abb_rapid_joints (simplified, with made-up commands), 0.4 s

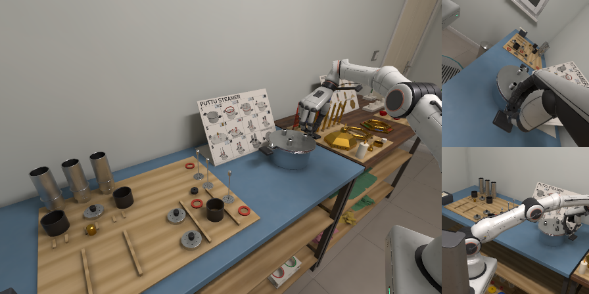R joints 56 62 32 -15 130 -164, 517 -489 134, -1 0 -100, 45 89 -1, 19, tips 22 45 176, 33 85 177, 9 86 176, -14 57 91, -30 56 82. Torso joints 527. Base. Camera 383 532 571, 46 -73 -50, -84 -54 2
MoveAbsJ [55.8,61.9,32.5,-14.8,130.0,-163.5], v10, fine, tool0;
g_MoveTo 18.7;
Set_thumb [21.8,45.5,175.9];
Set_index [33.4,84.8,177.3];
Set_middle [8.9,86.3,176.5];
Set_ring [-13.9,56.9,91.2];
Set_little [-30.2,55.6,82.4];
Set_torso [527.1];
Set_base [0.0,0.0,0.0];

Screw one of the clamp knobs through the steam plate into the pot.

MoveAbsJ [56.3,58.5,38.5,-9.6,123.0,-157.0], v60, fine, tool0;
g_MoveTo 2.4;
Set_thumb [23.8,68.3,168.7];
Set_index [31.4,73.8,173.3];
Set_middle [7.9,77.3,172.5];
Set_ring [-13.8,57.8,85.0];
Set_little [-29.1,56.5,76.9];
